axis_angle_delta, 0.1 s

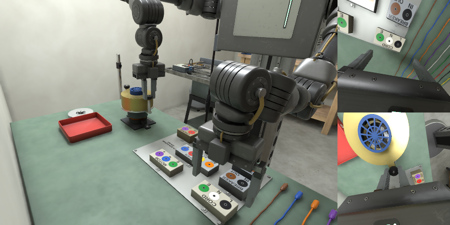R 463 -254 1007, 0 0 -100, -95 31 0, 23. L 641 153 959, 0 0 -100, 0 100 0, 110. Base. Camera 956 277 1253, -69 -60 -40, -67 74 3

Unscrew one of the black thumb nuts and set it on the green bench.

right position: 0.0 0.0 0.1; rotation: 0.00 0.00 1.00 30.5; gripper: 0.0
left position: 0.0 0.0 0.0
base: 0.0 0.0 0.0
